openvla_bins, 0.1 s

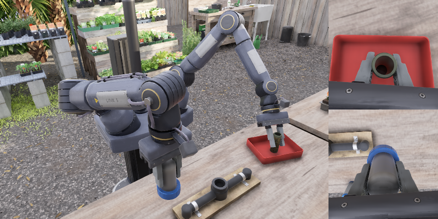R 9 160 536, 5 87 49, -83 31 -46, 40. L 444 134 878, 12 98 -15, -99 11 -9, 28. Base. Camera 622, -5 -87 -49

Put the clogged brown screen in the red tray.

128 128 128 128 128 128 58 128 128 128 128 128 128 143 128 128 128
